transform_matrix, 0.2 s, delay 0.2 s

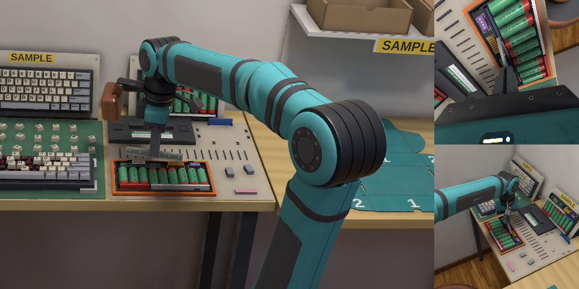R 513 17 61, 0 0 -100, -84 54 -1, 4. Camera -721 670 917, 72 -47 -51, -49 -86 12
matrix: -0.543 -0.840 0.004 0.513 -0.840 0.543 -0.004 0.017 0.001 -0.005 -1.000 0.061; gripper: 0.004

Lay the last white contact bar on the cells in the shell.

matrix: -0.351 -0.936 -0.001 0.506 -0.936 0.351 0.000 0.035 0.000 0.000 -1.000 0.045; gripper: 0.000
